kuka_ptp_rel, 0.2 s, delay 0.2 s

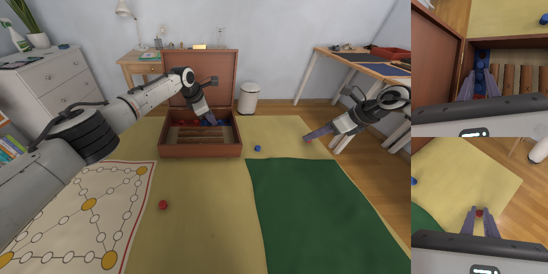R joints 93 64 -101 75 -74 55 -25, 611 -413 23, 43 25 -87, 51 -86 0, 20. L joints 83 -2 -75 31 84 -62 -49, 711 -33 34, 34 -41 -85, -93 -26 -25, 26. Torso joints 216. Base. Head 0 42. Camera 154 0 432, 74 0 -67, 0 -100 0

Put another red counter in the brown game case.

R: PTP_REL {A1 0.02, A2 0.04, A3 0.00, A4 0.06, A5 -0.02, A6 0.00, A7 0.03}
R: GRIP(0.0)
L: PTP_REL {A1 0.11, A2 0.41, A3 -0.03, A4 0.82, A5 -0.09, A6 -0.20, A7 0.49}
L: GRIP(26.2)
